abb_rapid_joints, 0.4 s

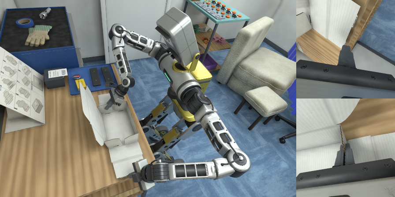R joints 115 19 -126 123 -128 63 -60, 445 -55 57, 63 6 -77, 0 -100 -7, 2. L joints 111 91 -115 108 -74 59 -160, 421 376 72, 37 -38 -85, -7 90 -43, 0. Torso joints 297. Base. Camera 535 647 902, -31 -61 -73, -93 35 10
T_ROB_R: MoveAbsJ [115.1,18.9,-126.3,123.5,-128.1,63.3,-59.8], vmax, fine, tool0;
T_ROB_R: g_MoveTo 2.1;
T_ROB_L: MoveAbsJ [111.1,90.9,-115.2,107.7,-74.0,58.7,-159.7], vmax, fine, tool0;
T_ROB_L: g_MoveTo 0.0;
Set_torso [296.9];
Set_base [0.0,0.0,0.0];

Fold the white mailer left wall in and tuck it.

T_ROB_R: MoveAbsJ [113.3,20.5,-126.9,122.5,-128.7,59.7,-60.5], vmax, fine, tool0;
T_ROB_R: g_MoveTo 0.1;
T_ROB_L: MoveAbsJ [110.2,90.4,-115.6,105.2,-72.7,57.3,-165.8], vmax, fine, tool0;
Set_torso [295.9];
Set_base [-0.2,0.0,0.0];
